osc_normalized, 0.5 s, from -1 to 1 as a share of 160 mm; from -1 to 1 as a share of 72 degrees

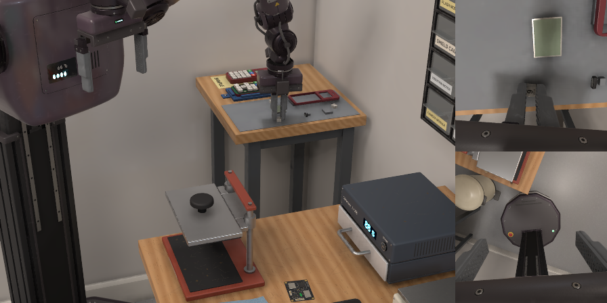R 306 -29 357, 0 0 -100, 0 -100 0, 110. L 162 590 18, 0 0 -100, 60 80 0, 11. Base. Camera 1346 -782 880, -62 62 -47, 71 70 -1

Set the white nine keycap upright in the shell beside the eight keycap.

[0.000, 0.000, 0.000, 0.000, 0.000, 0.000, -1.00, -0.026, 0.010, 0.081, -0.002, 0.002, -0.059, 0.85, 0.000, 0.000, 0.000]
